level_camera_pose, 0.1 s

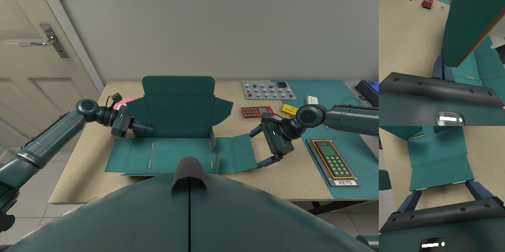R 231 503 283, -48 88 -2, -2 1 100, 109. L -149 476 360, 90 44 -2, 1 -5 -100, 2. Base. Head 0 52. Camera 537, 0 79 62, 100 0 0
R558626321452588498498501600109 L463619340590544498501495400002 B500500500 E500500

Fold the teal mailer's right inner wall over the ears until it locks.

R553625321437577498497500600109 L464621340588547498501495400001
